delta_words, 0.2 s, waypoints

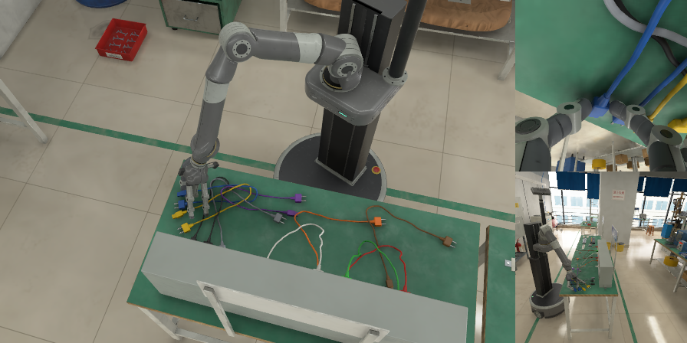R -368 1666 854, -39 90 -20, 45 -1 -89, 21, tips 0 -24 176, 30 125 157, 0 20 179, -30 121 161. Base. Camera 2471, -4 87 49, 100 5 0

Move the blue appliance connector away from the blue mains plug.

R down 1 near 1 tipaway 0 close 19t500527488i500495505m500460477r500499501 B500500500
